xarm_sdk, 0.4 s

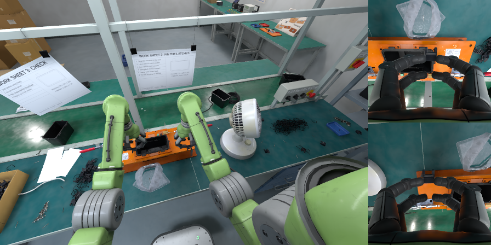R 480 -127 950, -1 0 -100, 1 100 0, 16, tips 18 -17 131, 18 15 132, -18 12 130, -18 -12 130. L 529 120 949, 0 0 -100, 1 100 0, 16, tips 18 18 131, 18 -15 132, -18 -12 130, -18 12 130. Base. Head -14 49. Camera 115 -14 1543, 64 -17 -75, -25 -97 1
right.set_servo_cartesian([479.8, -126.6, 950.3, -179.9, -0.4, 179.2])
right.set_gripper_position(111)
right.move_thumb(18.4, -17.4, 131.3)
right.move_index(18.4, 15.0, 131.5)
right.move_middle(-18.4, 11.6, 129.8)
right.move_ring(-18.4, -12.3, 129.9)
left.set_servo_cartesian([528.8, 119.6, 949.4, -179.8, -0.2, 179.3])
left.set_gripper_position(111)
left.move_thumb(18.4, 17.9, 131.3)
left.move_index(18.4, -14.5, 131.5)
left.move_middle(-18.4, -11.7, 129.9)
left.move_ring(-18.4, 12.2, 130.1)
base.move(0.0, 0.0, 0.0)
head.move(-14.3, 48.7)

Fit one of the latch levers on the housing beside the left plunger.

right.set_servo_cartesian([477.7, -128.9, 951.0, -180.1, -0.2, 179.2])
right.set_gripper_position(8)
right.move_thumb(18.4, -15.3, 130.2)
right.move_index(18.4, 11.5, 129.7)
right.move_middle(-18.4, 11.7, 129.8)
right.move_ring(-18.4, -12.1, 130.1)
left.set_servo_cartesian([526.5, 117.3, 950.8, -180.0, -0.1, 179.3])
left.set_gripper_position(11)
left.move_thumb(18.4, 15.9, 130.3)
left.move_index(18.4, -11.3, 129.7)
left.move_middle(-18.4, -11.1, 130.0)
left.move_ring(-18.4, 12.3, 130.1)
base.move(19.3, 22.7, 0.6)
